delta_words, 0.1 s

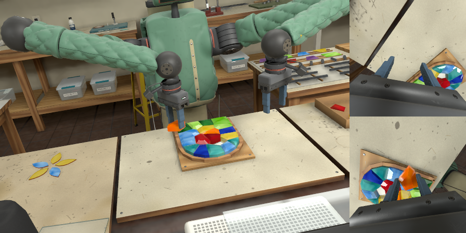R -58 481 949, 0 100 1, -66 -1 75, 43. L 278 455 939, -1 100 0, -81 0 -58, 70. Camera 1371, -6 43 90, 99 13 0

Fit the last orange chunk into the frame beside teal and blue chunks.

R right 48 down 2 near 20 cw 4 close 10 L right 4 down 5 tipaway 0
